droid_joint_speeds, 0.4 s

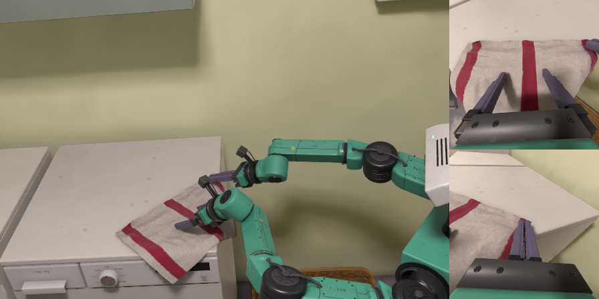R joints 98 5 -109 33 -100 21 32, 772 6 865, 90 24 -37, 26 -97 0, 2. L joints 105 41 -109 89 54 -49 -114, 704 182 866, 79 -1 -61, -2 -100 0, 80. Torso joints 539. Camera -108 875 1799, 57 -60 -56, -76 -64 -8

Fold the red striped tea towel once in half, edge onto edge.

[0.08, 0.04, 0.01, 0.08, 0.00, 0.06, 0.03, 0.83, 0.00, 0.00, 0.00, 0.00, 0.00, 0.00, 0.00, 0.00, 0.000]
